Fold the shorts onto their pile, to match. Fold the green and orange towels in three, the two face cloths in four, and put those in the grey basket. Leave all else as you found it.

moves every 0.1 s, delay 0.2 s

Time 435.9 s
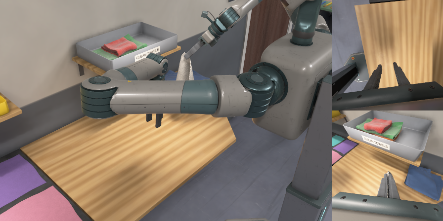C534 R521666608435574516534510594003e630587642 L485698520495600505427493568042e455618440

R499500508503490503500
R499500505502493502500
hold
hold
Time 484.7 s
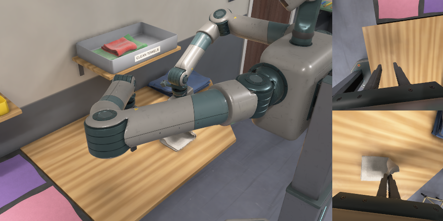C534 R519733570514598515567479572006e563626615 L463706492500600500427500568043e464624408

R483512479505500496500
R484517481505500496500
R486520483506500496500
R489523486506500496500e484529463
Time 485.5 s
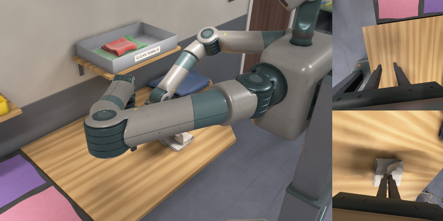C534 R508745558525593527563463568006e547639590 L463706492500600500427500568043e464623409

R500510499e501520491 L502498500
hold
hold
hold
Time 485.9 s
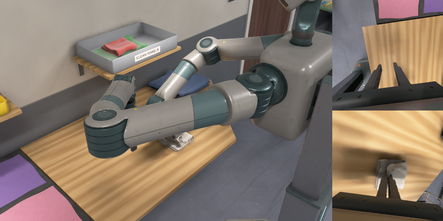C534 R507750557527592529562460567006e547648586 L463706492500600500427500568043e464624409

hold
R501500499500500500490
R500500497500500500510
R500500497500500500509
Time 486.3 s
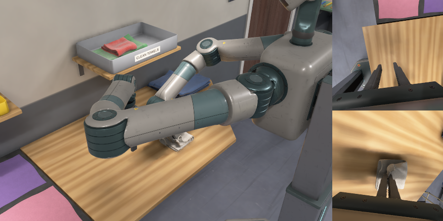C534 R507750557527592530562460567005e547649585 L463706492500600500427500568043e464623409

R500499498
hold
R501499500500500500508
R501499499
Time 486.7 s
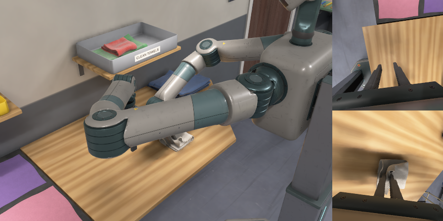C534 R507751556528591530562460567014e546649585 L463706492500600500427500568043e464623409

R500499498500500500506
R499498497
R498497497500500501504
R497495495497500504500
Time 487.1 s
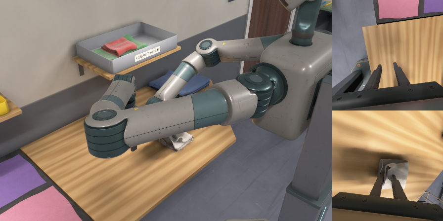C534 R506751556528591530562459567028e546650584 L463706492500600500427500568043e464623409

R495492493493500507500
R494487492489500509500
R494482492487500511504
R495476493486500512500
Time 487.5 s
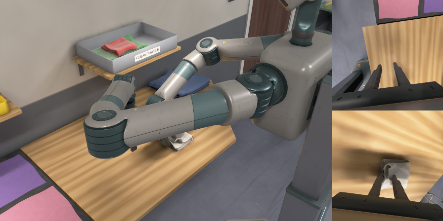C534 R504749554523594526564465569032e547648586 L463706492500600500427500568043e464623409

R497473495486500512500
R499479497489500509500
R501488499
hold
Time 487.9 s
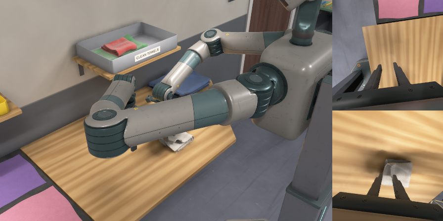C534 R502741552509599511567486573036e552643598 L463706492500600500427500568043e464623409

hold
hold
hold
R506499501
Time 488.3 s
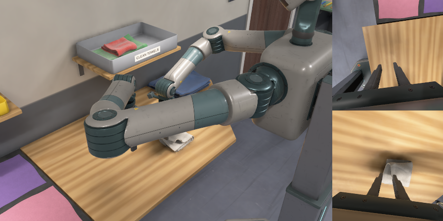C534 R502740551507599508568490573036e554642602 L463706492500600500427500568043e464623408

R512499502
R519500503499500501500
R524501503499500501503
R527504502498500502500
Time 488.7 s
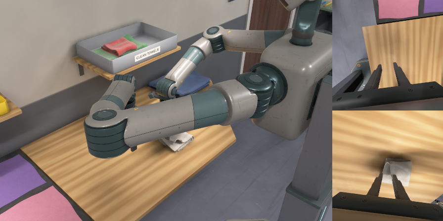C534 R504740552507599508568490573036e555642603 L463706492500600500427500568043e464623408

R526507502498500502500
R520514501497500502500
R512520501
R506521500
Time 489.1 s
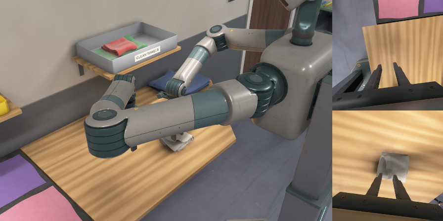C534 R513742552504600506568493573039e559642609 L463706492500600500427500568043e464623408

R502519500
R501513500
R501509500500500501500
hold
